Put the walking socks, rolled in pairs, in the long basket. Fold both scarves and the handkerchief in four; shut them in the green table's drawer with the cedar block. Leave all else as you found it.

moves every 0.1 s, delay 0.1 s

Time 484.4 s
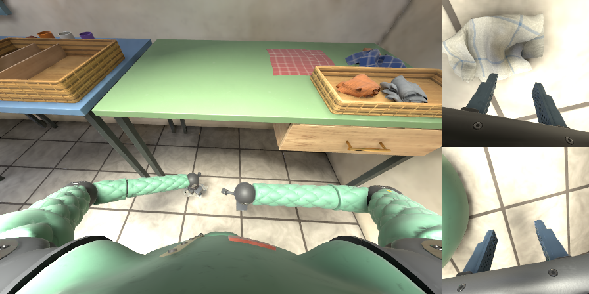C552 R525702315500598517504483598056e649637294 L456766349500600500586500449049e362643298 E500552

L500509500500485500500
L500510499501484500500
L500512499501484500500e508510494
L500513501500485500500
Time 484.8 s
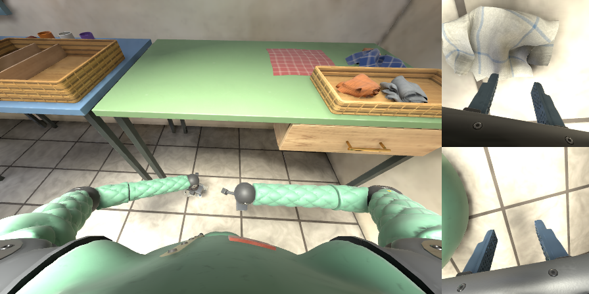C552 R525702315500598517504483598056e649637294 L456770349500600500596500470049e365647295 E500552

L500514500500488500497
L500513499500492500500
L501510500
L500508500
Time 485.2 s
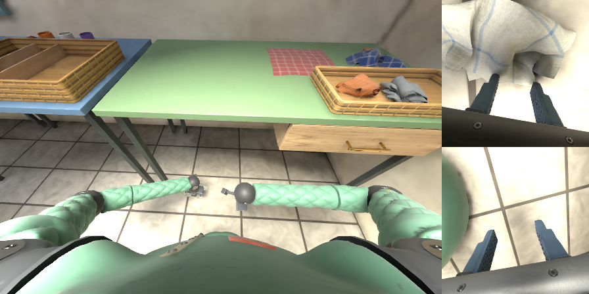C552 R525702315500598517504483598056e649637294 L456776349500600500599500486046e368651293 E500552

L500504500
hold
hold
hold
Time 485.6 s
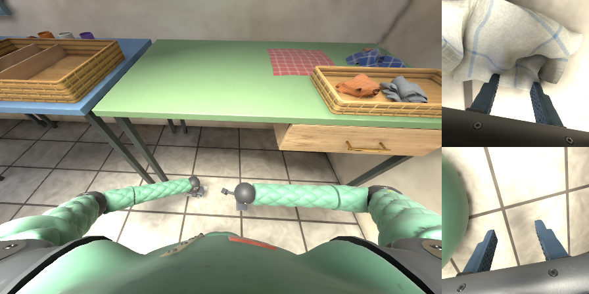C552 R525702315500598517504483598056e649637294 L456778349500600500599500486046e369652293 E500552

hold
L500500500
L500501500
L500502500
L500502500
hold
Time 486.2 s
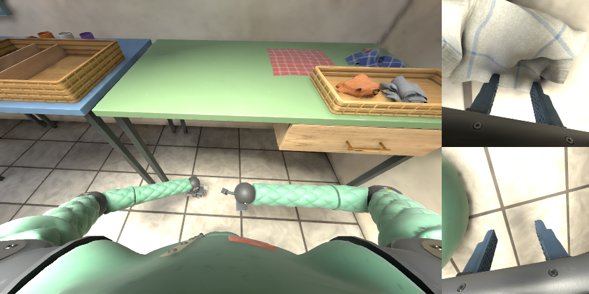C552 R525702315500598517504483598056e649637294 L456779349500600500599500486046e369652293 E500552

hold
L500500499
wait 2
L500500500500500499494
L500501499
hold
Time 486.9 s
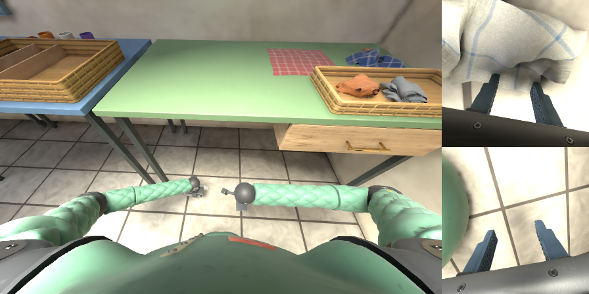C552 R525702315500598517504483598056e649637294 L455779349500600500599500486040e369652293 E500552

L501501499500500500500
L501501499500500500493
hold
hold
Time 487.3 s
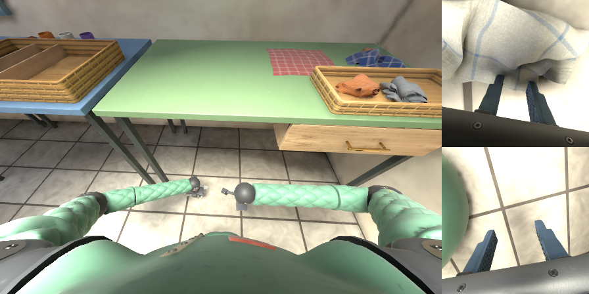C552 R525702315500598517504483598056e649637294 L455780349500600500599501486034e369652293 E500552

hold
L500501499499500499492
hold
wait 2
L501501498500500500494
